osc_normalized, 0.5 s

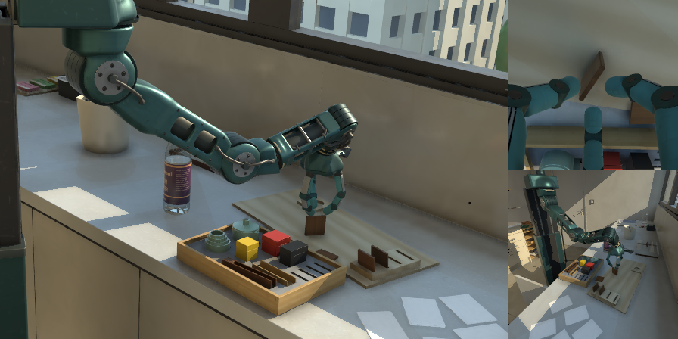R 615 169 952, 0 0 -100, -5 -100 0, 29, tips 0 -23 152, 19 11 152, -19 11 152. Base. Camera -145 -1353 1663, 34 87 -35, 94 -34 7

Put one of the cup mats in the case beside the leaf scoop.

[0.002, -0.007, -0.119, 0.000, -0.001, 0.005, 0.68, 0.000, 0.010, 0.004, 0.000, 0.000, 0.004, 0.005, -0.005, 0.002, 0.000, 0.000, 0.000]
